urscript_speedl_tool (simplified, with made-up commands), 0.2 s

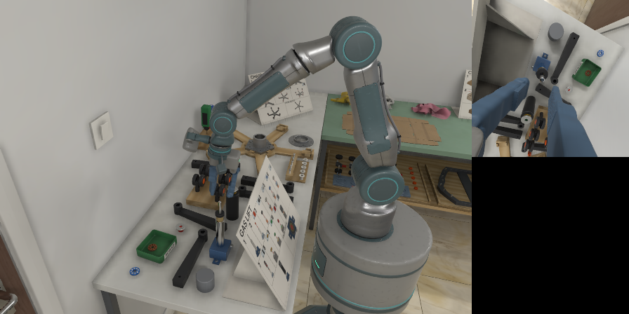R -57 651 881, -11 99 3, -98 -12 17, 38. Base. Camera 908, 1 52 86, 100 -1 0

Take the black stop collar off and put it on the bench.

speedl(in_tool([0.051, -0.015, 0.126, 0.00, 0.00, 0.00]), a=5)
rq_move(146)
set_base([0.000, 0.000, 0.00])
